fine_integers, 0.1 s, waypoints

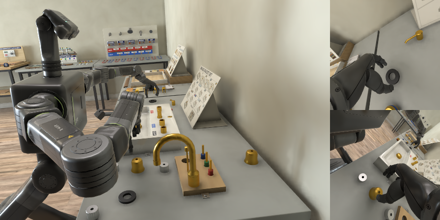R 275 -84 108, 0 1 -100, -21 98 1, 64, tips 15 7 125, 24 86 125, 6 86 125, -10 40 66, -21 39 59. L 399 799 51, 1 0 -100, -92 -38 -1, 65, tips 15 -7 125, 24 -86 126, 6 -86 126, -10 -40 66, -21 -39 60. Base. Camera 360 -895 519, 7 94 -33, 99 -10 -6
27535,-8397,10846,-3301,31200,187,6395,1486,748,12462,2385,8645,12525,603,8640,12516,-988,4028,6588,-2124,3856,5920,39902,79914,5053,-26100,17424,-144,6458,1477,-672,12452,2351,-8624,12573,605,-8634,12575,-1021,-4027,6565,-2117,-3881,5952,0,0,0

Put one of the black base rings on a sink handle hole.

27182,-16316,10209,-3271,31252,114,6382,1470,790,12475,2409,8566,12550,592,8573,12516,-996,4038,6505,-2092,3858,5918,39888,79914,5073,-25979,17542,-113,6450,1491,-765,12449,2349,-8643,12572,603,-8652,12577,-1032,-4151,6459,-2175,-3977,5820,23,-50,1
